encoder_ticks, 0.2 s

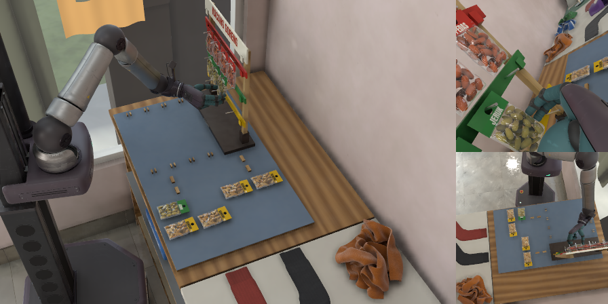R joints -49 62 -3 85 80 -70 52, 632 299 192, 96 22 -18, 23 -97 -1, 50, tips 15 13 124, 24 78 125, 7 78 125, -10 42 58, -22 41 52. Torso joints 732. Base. Camera 360 -1272 1501, 14 69 -72, 98 -18 1
1494,2755,2010,3016,2962,1248,2641,50,15,13,124,24,78,125,7,78,125,-10,42,58,-22,41,52,732,0,0,2048

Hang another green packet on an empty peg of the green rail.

1484,2727,2020,3077,2973,1235,2654,65,15,4,124,24,89,125,7,89,125,-10,42,60,-22,41,54,732,0,0,2048
